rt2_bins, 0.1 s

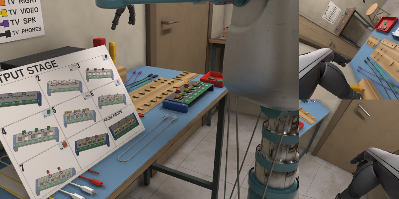R 482 -356 156, 0 0 -100, 94 35 0, 72, tips 15 -12 123, 16 106 124, 6 43 74. L 489 403 291, 20 8 -98, -58 82 -5, 96, tips 15 13 123, 21 -106 124, 4 -106 125. Base. Camera -680 738 453, 87 -33 -37, -36 -93 -1

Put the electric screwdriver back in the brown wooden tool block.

0 128 128 128 128 128 128 64 128 128 128 128 128 128 128 128 128 128 128 128 128 128 128 0 128 128 128 128 128 128 128 128 128 128 128 128
